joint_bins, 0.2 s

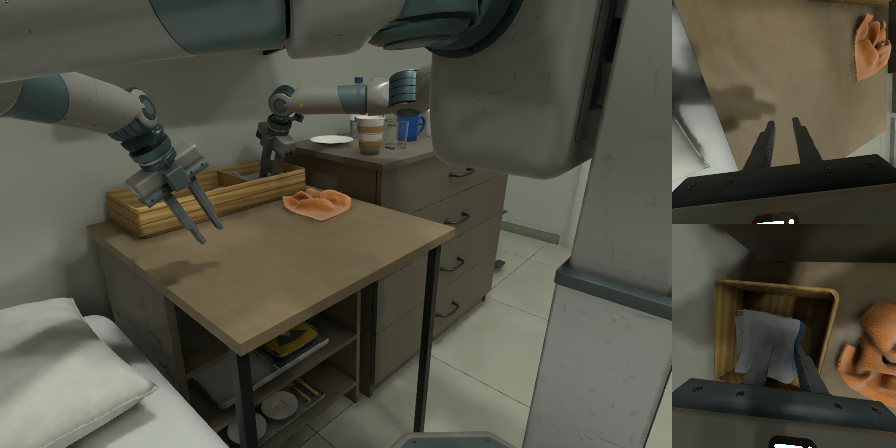R joints 67 16 -69 55 -130 71 -53, 855 -160 813, 37 0 -93, -93 0 -37, 40. L joints 81 57 -102 110 96 -53 43, 542 224 847, 0 -44 -90, -7 -90 44, 32. Torso joints 715. Base. Camera -176 597 1160, 65 -67 -37, -72 -70 -1

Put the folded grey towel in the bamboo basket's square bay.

131 129 128 130 129 132 128 89 128 128 128 128 128 128 128 64 128 128 128 128
